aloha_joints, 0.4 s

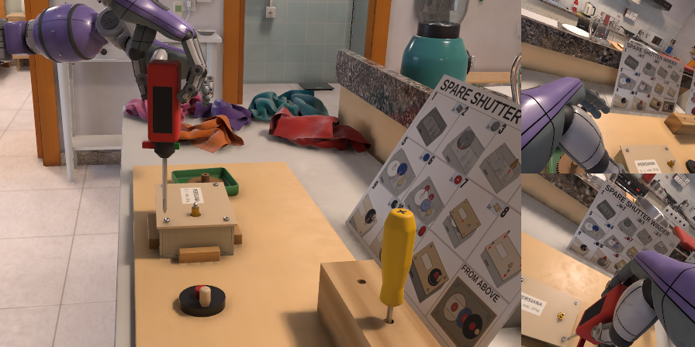R joints 151 29 -93 121 -98 95 -81, 459 -42 259, -1 -4 -100, 98 -18 -1, 36, tips 15 19 124, 21 70 125, 4 70 125, -13 70 120. L joints 39 77 -3 115 112 -41 33, 493 231 199, 0 -84 -54, -100 0 -1, 85, tips 15 3 125, 21 -96 126, 4 -97 125, -12 -98 122. Torso joints 355. Base. Camera 414 -905 445, 19 92 -33, 98 -19 3
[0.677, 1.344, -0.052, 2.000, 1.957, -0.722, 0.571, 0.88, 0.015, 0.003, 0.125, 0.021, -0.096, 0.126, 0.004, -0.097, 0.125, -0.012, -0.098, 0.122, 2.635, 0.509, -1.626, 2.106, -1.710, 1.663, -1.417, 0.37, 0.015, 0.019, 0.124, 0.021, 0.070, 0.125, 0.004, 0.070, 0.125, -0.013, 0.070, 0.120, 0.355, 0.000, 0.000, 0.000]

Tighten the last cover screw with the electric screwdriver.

[0.675, 1.344, -0.051, 2.000, 1.957, -0.722, 0.571, 0.88, 0.015, 0.004, 0.124, 0.021, -0.096, 0.126, 0.004, -0.097, 0.125, -0.012, -0.098, 0.122, 2.628, 0.517, -1.625, 2.123, -1.730, 1.650, -1.405, 0.21, 0.018, 0.063, 0.107, 0.021, 0.048, 0.118, 0.004, 0.059, 0.122, -0.012, 0.062, 0.118, 0.355, 0.000, 0.000, 0.000]
